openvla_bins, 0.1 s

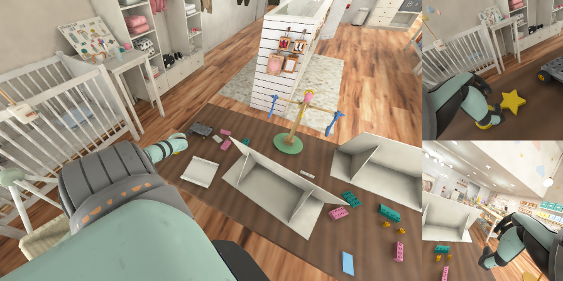R 590 311 324, 32 9 94, 82 -52 -23, 23, tips 14 15 91, 13 64 91, 5 36 62. L -185 18 965, 23 32 92, 86 36 -35, 15, tips 14 -20 90, 14 -59 91, 5 -37 62. Base. Head 52 46. Camera 748, -3 -68 -74

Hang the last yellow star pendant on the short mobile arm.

128 128 128 128 128 128 73 128 128 128 128 128 128 128 128 128 129 133 133 128 128 128 47 128 128 128 128 128 128 128 128 128 128 128 128 128 128
